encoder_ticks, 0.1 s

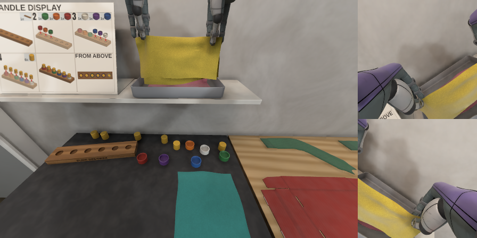R joints 146 28 -76 82 -104 95 -128, 570 -91 527, 15 0 -99, 99 -1 15, 1, tips 14 39 123, 21 52 126, 4 58 124, -12 50 122. L joints 146 28 -73 80 75 -96 49, 569 96 540, 15 0 -99, -99 1 -15, 0, tips 15 -40 123, 22 -52 125, 4 -58 124, -13 -51 122. Torso joints 435. Base. Head 0 35. Camera 173 0 535, 82 0 -57, 0 -100 0
3709,2368,1179,2986,862,3125,596,1,14,39,123,21,52,126,4,58,124,-12,50,122,3705,2362,1214,2959,2902,951,2610,0,15,-40,123,22,-52,125,4,-58,124,-13,-51,122,435,0,0,2048,2049,2447

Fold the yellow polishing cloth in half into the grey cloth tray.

3693,2372,1174,2994,865,3122,602,0,16,47,120,20,44,123,4,59,124,-12,50,122,3687,2369,1212,2975,2901,954,2619,0,17,-47,121,21,-44,122,4,-59,125,-13,-51,122,435,0,0,2048,2049,2447
